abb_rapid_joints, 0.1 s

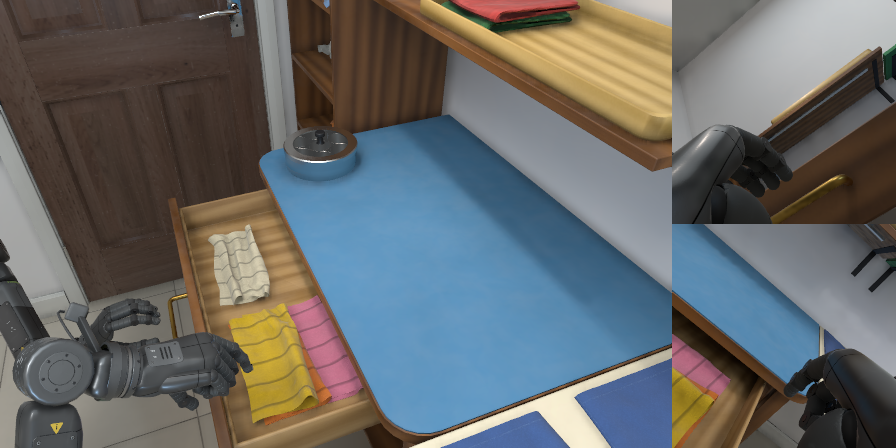R joints 37 34 -29 144 15 -96 41, 449 -152 856, 33 4 -94, 93 13 34, 49, tips 15 3 124, 15 91 125, 6 44 74, -10 41 66, -21 39 60. L joints -1 38 -64 102 -116 -81 124, 335 155 679, 97 -1 -24, -24 0 -97, 46, tips 15 -16 125, 21 -77 126, 4 -78 125, -12 -78 122, -28 -80 109. Torso joints 174. Base. Camera 478 -631 1470, 24 76 -61, 95 -32 -3
T_ROB_R: MoveAbsJ [36.6,33.6,-29.4,143.9,14.7,-96.4,40.8], vmax, fine, tool0;
T_ROB_R: g_MoveTo 48.8;
T_ROB_R: Set_thumb [15.3,3.3,124.3];
T_ROB_R: Set_index [15.3,90.6,125.4];
T_ROB_R: Set_middle [6.2,43.5,74.1];
T_ROB_R: Set_ring [-9.9,40.6,66.2];
T_ROB_R: Set_little [-21.4,39.2,59.7];
T_ROB_L: MoveAbsJ [-1.0,38.1,-63.8,102.2,-115.6,-81.2,124.1], vmax, fine, tool0;
T_ROB_L: g_MoveTo 46.1;
T_ROB_L: Set_thumb [15.0,-16.4,124.6];
T_ROB_L: Set_index [20.7,-77.3,125.6];
T_ROB_L: Set_middle [4.4,-77.7,125.4];
T_ROB_L: Set_ring [-12.3,-77.8,121.9];
T_ROB_L: Set_little [-27.8,-80.0,109.5];
Set_torso [174.3];
Set_base [0.0,0.0,0.0];

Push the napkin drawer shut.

T_ROB_R: MoveAbsJ [36.5,33.7,-29.5,143.8,14.6,-96.3,40.9], vmax, fine, tool0;
T_ROB_R: g_MoveTo 48.4;
T_ROB_R: Set_thumb [15.3,3.7,123.9];
T_ROB_R: Set_index [15.4,90.7,125.1];
T_ROB_R: Set_middle [6.2,43.5,74.2];
T_ROB_R: Set_ring [-10.0,40.6,65.8];
T_ROB_R: Set_little [-21.2,39.2,59.0];
T_ROB_L: MoveAbsJ [-0.8,37.9,-63.8,102.0,-115.4,-81.0,124.1], vmax, fine, tool0;
T_ROB_L: g_MoveTo 43.0;
T_ROB_L: Set_thumb [15.0,-19.4,124.6];
T_ROB_L: Set_index [20.7,-74.3,125.6];
T_ROB_L: Set_middle [4.4,-75.7,125.4];
T_ROB_L: Set_ring [-12.3,-74.8,121.9];
T_ROB_L: Set_little [-27.8,-79.0,109.5];
Set_base [0.0,0.1,0.0];
